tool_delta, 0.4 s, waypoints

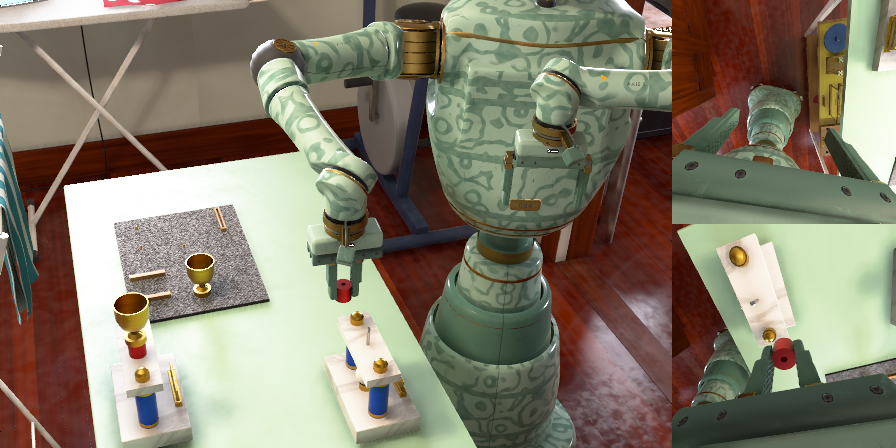R 26 940 1149, 0 100 1, -97 0 -23, 25. L 362 856 1297, 0 100 0, -100 0 5, 110. Base. Camera 1139, 1 58 82, 100 -1 0

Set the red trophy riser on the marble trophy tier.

R560473503500502492475 L500500500500500500500 B500500500
